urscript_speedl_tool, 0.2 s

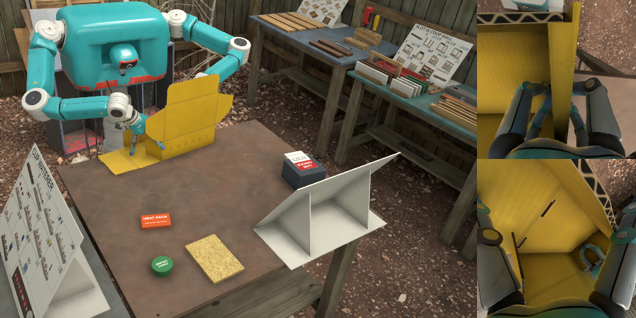R -241 887 1446, 51 77 37, 64 -63 44, 126, tips 0 -105 99, 105 0 99, 0 104 100, -105 0 99. L -61 921 1585, 1 100 -2, 10 1 100, 12, tips 0 17 118, 9 0 116, 0 -9 116, -18 0 119. Base. Camera 1706, 5 55 83, 100 -9 0

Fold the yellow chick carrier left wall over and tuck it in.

speedl(in_tool([0.000, 0.000, 0.000, 0.00, 0.00, 0.00]), a=5) # right
rq_move(0) # right
set_thumb([0.000, 0.000, 0.000]) # right
set_index([0.000, 0.000, 0.000]) # right
set_middle([0.000, 0.000, 0.000]) # right
set_ring([0.000, 0.000, 0.000]) # right
speedl(in_tool([0.002, -0.001, 0.021, 0.00, 0.00, 0.00]), a=5) # left
rq_move(219) # left
set_thumb([0.000, 0.042, 0.017]) # left
set_index([0.062, 0.000, 0.027]) # left
set_middle([0.000, -0.067, 0.030]) # left
set_ring([-0.059, 0.000, 0.030]) # left
set_base([0.000, 0.000, 0.00])
